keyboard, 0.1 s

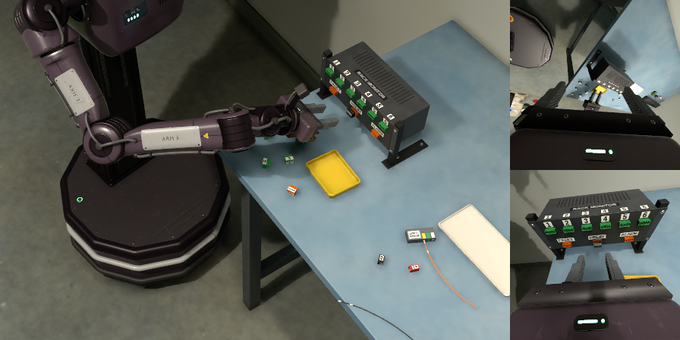R 170 1490 1266, 73 48 49, 56 1 -83, 39. L 174 1247 1587, 14 91 -39, 89 -29 -34, 110. Camera 2387, 0 80 60, 100 0 0

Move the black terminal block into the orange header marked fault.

R> d3 f3 w1
